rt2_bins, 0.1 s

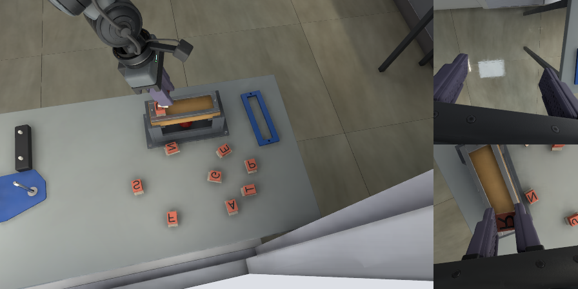R 220 -422 989, 15 24 -96, 89 -45 3, 25. L 506 91 1130, 11 -13 -99, -49 -87 6, 94. Base. Camera 564 -507 1536, -33 22 -92, 45 89 5

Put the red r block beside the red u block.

0 128 130 126 138 126 138 255 128 128 128 128 128 128 0 128 128 128
